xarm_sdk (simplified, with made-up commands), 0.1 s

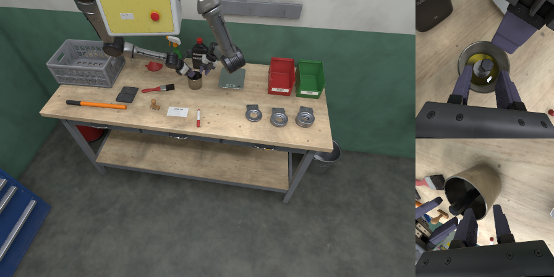R 275 -226 1014, -8 46 -88, 15 -87 -47, 28. L 259 -142 1021, 33 -56 -76, -86 -50 0, 40. Base. Camera -1059 -289 2053, 60 2 -80, 1 -100 -2
right.set_servo_cartesian([275.4, -226.4, 1014.3, -152.2, 0.1, 9.9])
right.set_gripper_position(257)
left.set_servo_cartesian([258.9, -142.2, 1021.2, 179.8, -40.4, -59.6])
left.set_gripper_position(360)
base.move(0.0, 0.0, 0.0)

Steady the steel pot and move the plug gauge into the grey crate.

right.set_servo_cartesian([279.3, -220.2, 999.5, -152.2, 0.1, 10.0])
left.set_servo_cartesian([265.5, -154.4, 1007.3, 179.8, -40.4, -59.6])
base.move(-0.1, -0.2, 0.0)
